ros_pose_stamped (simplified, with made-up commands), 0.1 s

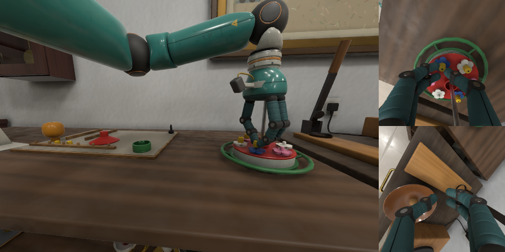R 694 -243 159, 25 31 -92, 37 85 39, 15, tips 0 -17 145, 12 16 147, -12 16 147. L 494 57 66, 2 -4 -100, 59 80 -2, 6, tips 0 12 146, 12 -12 147, -12 -9 146. Base. Head 31 10. Camera 172 48 144, 84 51 -17, 52 -85 0
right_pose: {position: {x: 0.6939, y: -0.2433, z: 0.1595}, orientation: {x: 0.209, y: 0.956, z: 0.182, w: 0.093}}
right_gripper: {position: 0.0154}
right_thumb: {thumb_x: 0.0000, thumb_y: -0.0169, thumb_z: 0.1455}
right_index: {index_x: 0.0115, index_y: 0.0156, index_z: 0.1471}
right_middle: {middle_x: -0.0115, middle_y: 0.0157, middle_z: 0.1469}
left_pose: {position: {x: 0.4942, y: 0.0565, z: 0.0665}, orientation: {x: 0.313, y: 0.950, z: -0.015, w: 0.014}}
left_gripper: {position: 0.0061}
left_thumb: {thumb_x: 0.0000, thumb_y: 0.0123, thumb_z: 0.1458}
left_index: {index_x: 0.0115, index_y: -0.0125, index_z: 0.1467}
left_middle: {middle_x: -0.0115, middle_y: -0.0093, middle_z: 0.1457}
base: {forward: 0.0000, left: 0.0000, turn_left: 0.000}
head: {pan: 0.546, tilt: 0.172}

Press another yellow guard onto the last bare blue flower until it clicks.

right_pose: {position: {x: 0.6939, y: -0.2431, z: 0.1596}, orientation: {x: 0.209, y: 0.956, z: 0.182, w: 0.093}}
right_gripper: {position: 0.0153}
right_thumb: {thumb_x: 0.0000, thumb_y: -0.0167, thumb_z: 0.1455}
right_index: {index_x: 0.0115, index_y: 0.0157, index_z: 0.1471}
right_middle: {middle_x: -0.0115, middle_y: 0.0158, middle_z: 0.1469}
left_pose: {position: {x: 0.4942, y: 0.0564, z: 0.0622}, orientation: {x: 0.312, y: 0.950, z: -0.016, w: 0.014}}
left_gripper: {position: 0.0000}
left_thumb: {thumb_x: 0.0000, thumb_y: 0.0088, thumb_z: 0.1443}
left_index: {index_x: 0.0115, index_y: -0.0070, index_z: 0.1448}
left_middle: {middle_x: -0.0115, middle_y: -0.0091, middle_z: 0.1457}
base: {forward: 0.0002, left: 0.0000, turn_left: 0.000}
head: {pan: 0.544, tilt: 0.172}
